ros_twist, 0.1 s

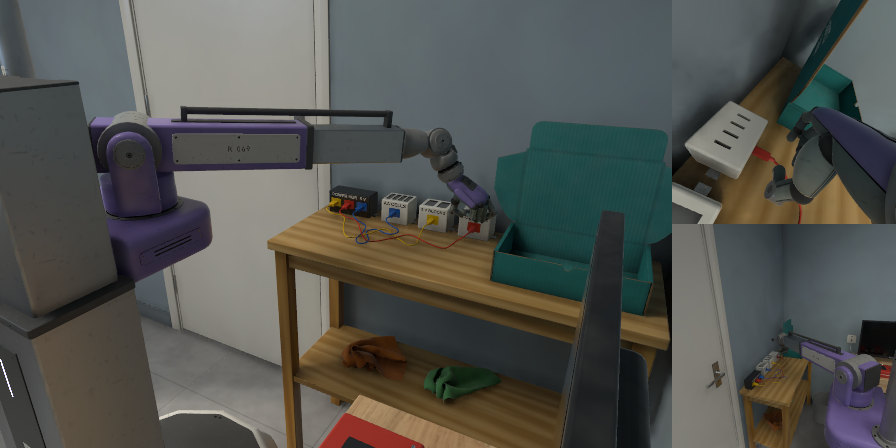R 624 -526 67, 21 10 -97, -2 -99 -10, 20, tips 17 21 105, 17 76 105, 6 36 87, -9 31 78, -18 32 71. Base. Camera -532 -838 531, 79 49 -38, 53 -85 -1

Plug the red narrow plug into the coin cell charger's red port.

twist: {linear: {x: -0.116, y: -0.003, z: 0.093}, angular: {x: 0.00, y: 0.00, z: 0.00}}
gripper: {position: 0.020}
thumb: {thumb_x: 0.000, thumb_y: 0.000, thumb_z: 0.000}
index: {index_x: 0.000, index_y: 0.000, index_z: 0.000}
middle: {middle_x: 0.000, middle_y: 0.000, middle_z: 0.000}
ring: {ring_x: 0.000, ring_y: 0.000, ring_z: 0.000}
little: {little_x: 0.000, little_y: 0.000, little_z: 0.000}
cmd_vel: {linear: {x: 0.000, y: 0.000}, angular: {z: 0.00}}
